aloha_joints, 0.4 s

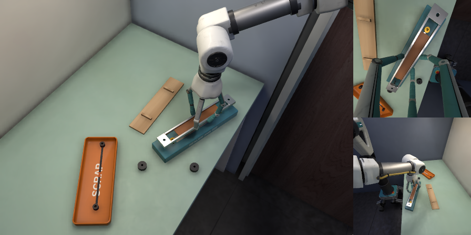R joints 87 68 -111 102 -97 66 57, 441 -333 78, 1 0 -100, -93 36 -1, 47, tips 0 -32 204, 24 16 205, -24 16 205. Torso joints 421. Base. Camera 250 208 881, 26 -51 -82, -86 -51 5
[1.520, 1.182, -1.942, 1.782, -1.701, 1.155, 0.997, 0.27, 0.000, -0.032, 0.204, 0.024, 0.016, 0.205, -0.024, 0.016, 0.205, 0.421, 0.000, 0.000, 0.000]

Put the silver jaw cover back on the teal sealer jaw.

[1.514, 1.181, -1.942, 1.779, -1.699, 1.150, 0.997, 0.18, 0.000, -0.019, 0.202, 0.019, 0.007, 0.203, -0.019, 0.006, 0.203, 0.421, 0.000, 0.000, 0.000]
